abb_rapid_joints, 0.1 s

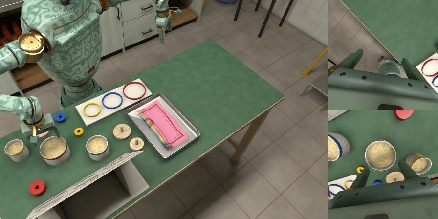R joints 69 100 -57 117 -120 109 -165, 347 -490 972, -1 0 -100, -53 -85 1, 82. L joints 83 67 -55 121 132 -131 -73, 450 330 1016, 18 3 -98, 17 -99 0, 110. Torso joints 273. Base. Camera 997 -743 1905, -26 54 -80, 87 49 5
T_ROB_R: MoveAbsJ [69.3,100.0,-57.4,116.9,-119.7,109.5,-165.0], vmax, fine, tool0;
T_ROB_R: g_MoveTo 81.6;
T_ROB_L: MoveAbsJ [82.6,67.3,-55.2,121.2,132.3,-131.4,-72.8], vmax, fine, tool0;
T_ROB_L: g_MoveTo 110.0;
Set_torso [273.1];
Set_base [0.0,0.0,0.0];

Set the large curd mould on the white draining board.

T_ROB_R: MoveAbsJ [68.8,98.6,-58.6,115.9,-120.1,107.8,-158.9], vmax, fine, tool0;
T_ROB_R: g_MoveTo 71.6;
Set_base [0.0,-0.1,0.0];
